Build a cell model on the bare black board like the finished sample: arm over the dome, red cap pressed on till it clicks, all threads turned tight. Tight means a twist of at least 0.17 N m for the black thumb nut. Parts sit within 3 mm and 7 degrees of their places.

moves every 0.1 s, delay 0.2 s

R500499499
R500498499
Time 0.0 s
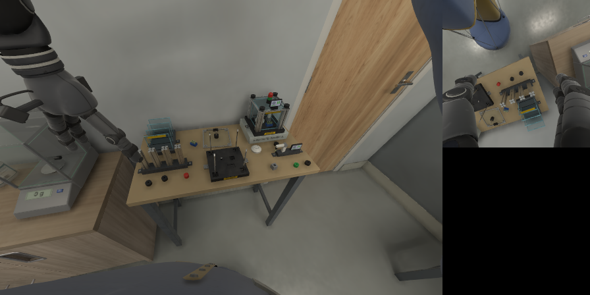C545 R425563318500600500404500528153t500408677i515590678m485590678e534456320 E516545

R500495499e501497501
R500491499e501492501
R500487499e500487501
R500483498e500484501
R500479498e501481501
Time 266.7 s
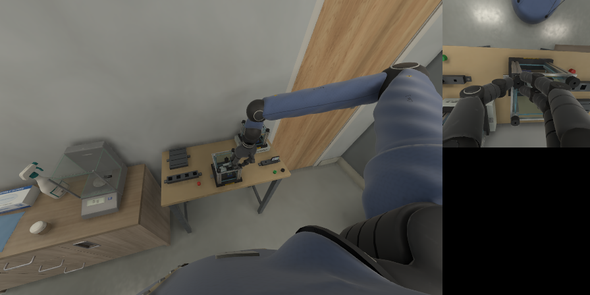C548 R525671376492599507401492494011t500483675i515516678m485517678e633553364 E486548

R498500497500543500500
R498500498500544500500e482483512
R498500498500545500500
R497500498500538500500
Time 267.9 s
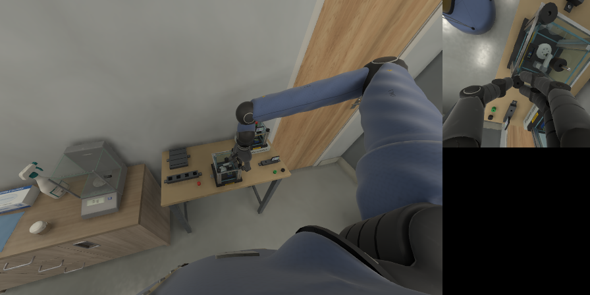C548 R524671375501599511447491585012t500483676i515516677m485517678e623550371 E486548

R500497501496469503500t500498500i500502500m500502500
R500497502495461503500t500497500i500503500m500504500
R500498501497458502500t500496500i500506500m500506500e517508489
R499498501499456501500t500495500i500506500
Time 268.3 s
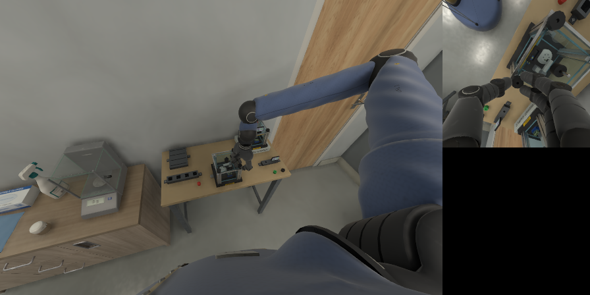C548 R525671375497600507425493566017t500479676i515518678m485519678e628545368 E486548

R499499500500454500500i500504500
R498498500500453499500e501495500
R499499499500452499500
R499499499500453500500
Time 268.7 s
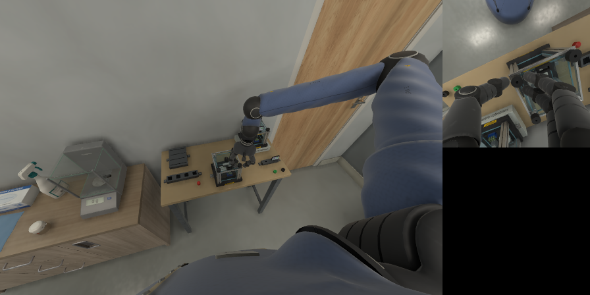C548 R524669376493600502400493506028t500474676i515524678m485524678e629545367 E486548

R499500499500452500500e496494502
R499498500500451500500
R498497500500450499500
R498499499500450499500e490493506
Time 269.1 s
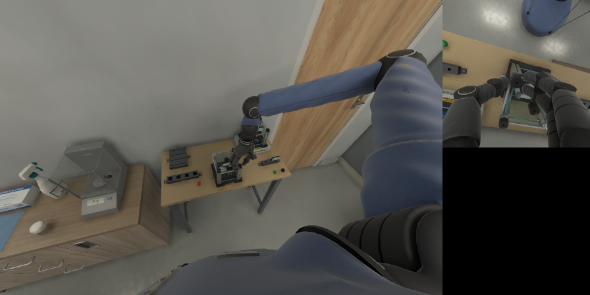C548 R524670376495600498420494440028t500474676i515524678m485524678e626542368 E486548

R498499499500450500500
R498498500501450500500
R499498499501450499500e488493506
R498499498500449499500
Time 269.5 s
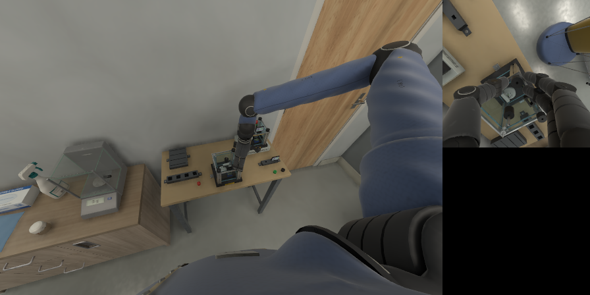C548 R524670376498600495481495402028t500474676i515524678m485524678e622540371 E486548

R497499498500448499500e488492506
R498499498500448500500e490490504
R499498498500447500500
R499498498500448499500
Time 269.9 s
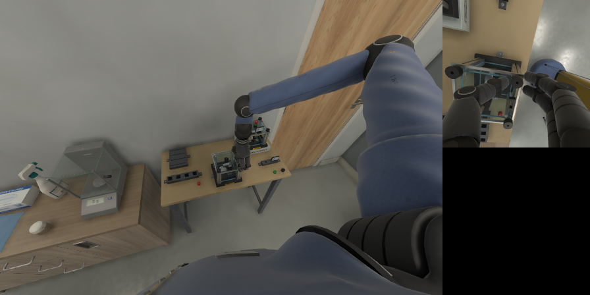C548 R524670376503600496553495416028t500474676i515524678m485524678e616535373 E486548

R499498498500448499500e493493503
R498498498500448500500
R499499497500450500500e498493500
R500499497500450500500
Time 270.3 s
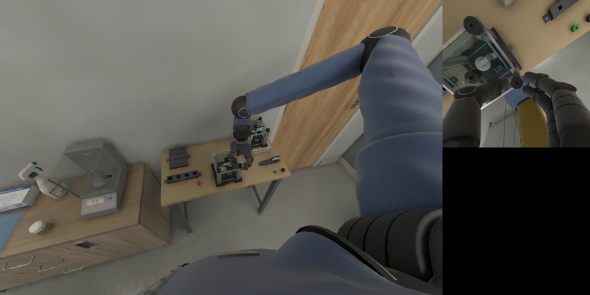C548 R523670376506600500597494477028t500474676i515524678m485524678e612532375 E486548

R500498498501450500500e502494498
R500498498500451500500
R499498497500452500500
R500499497500452499500e505497497
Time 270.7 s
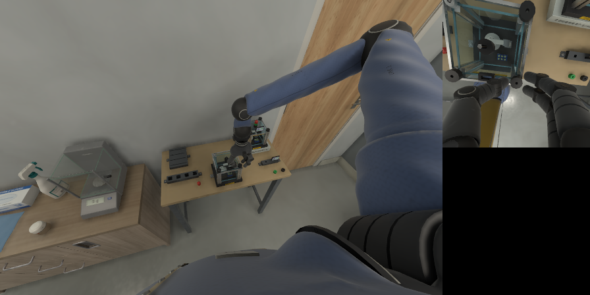C548 R524670375505600505588494548028t500474676i515524678m485524678e612529375 E486548

R501499498500453500500
R500499499500465500500
R500498499500483500500
hold
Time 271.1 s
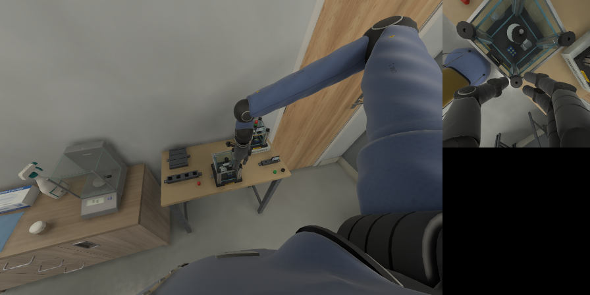C548 R524670375502600507538493592028t500474676i515524678m485524678e614528374 E486548

hold
R498499498
R498501497t500508500i500492500m500491500
R499502496t500502500i500499500m500498500e505510499
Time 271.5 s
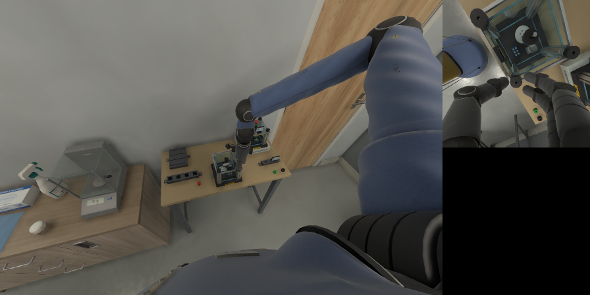C548 R524670375501600507530493595028t500474676i515524678m485524678e614528374 E486548

R499501497500501500500t500510497i500492498m500492498e509514498
R499499498501502500500t500504500i500496500m500495500e508514498
R499499498501503500500t500502501i500497501m500496501e507509498
R499499499500506500500t500504499i500497499m500496499
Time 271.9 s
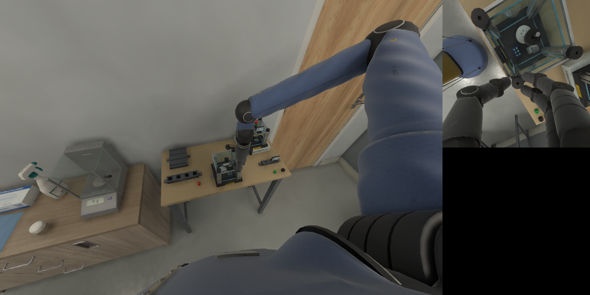C548 R524671374501600507531493595016t500480675i515519677m485519677e615532373 E486548

R498499499500520500500t500515493i500489495m500488494
R498499499500536500500t500524488i500482492m500481491
R497499499500545500500e496505503
R498498500500548500500t500524489i500482493m500480492
